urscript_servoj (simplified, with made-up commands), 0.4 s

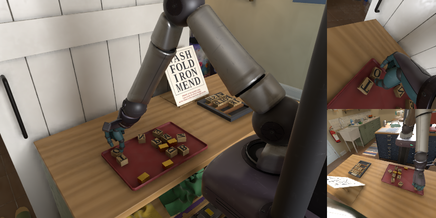R joints -16 47 5 105 43 -12 -39, 563 190 46, 0 0 -100, 98 22 0, 25, tips 15 19 125, 15 74 125, 7 43 74, -10 40 66, -21 39 60. Torso joints 748. Base. Camera -162 501 636, 70 -52 -49, -62 -79 -3
servoj([-0.2874, 0.8215, 0.0958, 1.8273, 0.7493, -0.2009, -0.6763])
rq_move(190)
set_thumb([0.015, 0.019, 0.125])
set_index([0.015, 0.074, 0.125])
set_middle([0.007, 0.043, 0.074])
set_ring([-0.010, 0.040, 0.066])
set_little([-0.021, 0.039, 0.060])
set_torso([0.748])
set_base([0.000, 0.000, 0.0000])

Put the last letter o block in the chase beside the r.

servoj([-0.2777, 0.8536, 0.1124, 1.8121, 0.7347, -0.2209, -0.6692])
rq_move(189)
set_index([0.015, 0.073, 0.125])
set_middle([0.007, 0.043, 0.073])
set_little([-0.021, 0.039, 0.059])
set_base([0.000, 0.000, 0.0001])
